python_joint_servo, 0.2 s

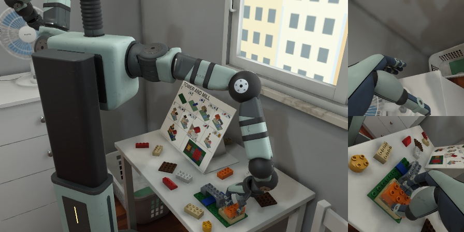R joints 107 94 -40 74 -52 -42 -129, 35 -511 54, -1 2 -100, 56 83 1, 26, tips 14 20 104, 20 58 105, 5 58 105, -8 36 47. L joints 157 -2 -95 132 -73 -25 -46, 276 427 466, 0 0 -100, -100 0 0, 81, tips 13 10 103, 18 -89 104, 3 -90 105, -11 -90 102. Torso joints 802. Base. Camera -792 -671 792, 82 38 -43, 41 -91 -1
right.servo_j([1.875, 1.634, -0.699, 1.290, -0.907, -0.731, -2.243])
right.gripper.move(0.026)
right.move_thumb(0.014, 0.020, 0.104)
right.move_index(0.020, 0.058, 0.105)
right.move_middle(0.005, 0.058, 0.105)
right.move_ring(-0.008, 0.036, 0.047)
left.servo_j([2.737, -0.033, -1.659, 2.310, -1.271, -0.445, -0.798])
left.gripper.move(0.081)
left.move_thumb(0.013, 0.010, 0.103)
left.move_index(0.018, -0.089, 0.104)
left.move_middle(0.003, -0.090, 0.105)
left.move_ring(-0.011, -0.090, 0.102)
torso.move(0.802)
base.move(0.000, 0.000, 0.000)

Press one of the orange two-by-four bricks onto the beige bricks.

right.servo_j([1.899, 1.651, -0.690, 1.271, -0.870, -0.755, -2.256])
right.gripper.move(0.011)
right.move_thumb(0.016, 0.039, 0.098)
right.move_index(0.019, 0.048, 0.103)
right.move_middle(0.005, 0.049, 0.102)
